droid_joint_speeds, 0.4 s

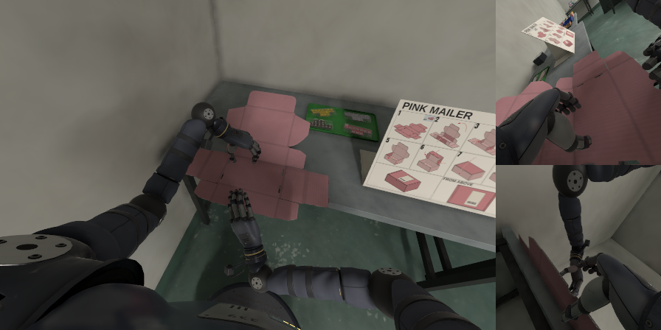R joints 34 10 -110 84 -93 -80 92, 399 125 24, 96 26 -10, -4 48 87, 91, tips 15 -6 125, 21 100 126, 4 100 125, -12 101 122, -28 99 105. L joints 33 20 -13 87 62 -92 -54, 556 164 55, 2 -7 -100, -26 96 -7, 58, tips 14 -10 125, 21 -83 126, 4 -83 125, -13 -83 121, -27 -86 109. Torso joints 659. Base. Head 16 51. Camera 123 22 585, 60 18 -78, 28 -96 0

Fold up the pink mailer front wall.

[0.00, 0.01, 0.00, 0.01, 0.00, 0.00, -0.01, 0.05, 0.000, 0.000, 0.000, 0.000, 0.000, 0.000, 0.000, 0.000, 0.000, 0.000, 0.000, 0.000, 0.000, 0.000, 0.000, -0.01, 0.00, -0.03, -0.01, 0.00, 0.02, -0.07, 0.39, 0.000, 0.000, 0.000, 0.000, 0.000, 0.000, 0.000, 0.000, 0.000, 0.000, 0.000, 0.000, 0.000, 0.000, 0.000, 0.000, 0.000, 0.000, 0.000, 0.00, 0.00]
